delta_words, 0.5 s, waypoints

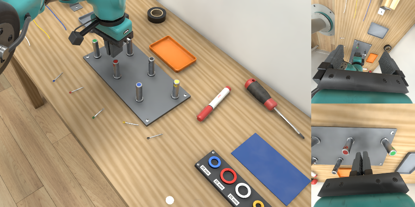R -96 575 602, 0 100 0, -78 0 63, 4. L -240 349 739, -1 100 0, 68 0 74, 94. Camera 645, 2 81 59, 100 -2 0

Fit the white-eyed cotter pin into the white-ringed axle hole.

R right 16 up 1 away 21 close 4 L right 0
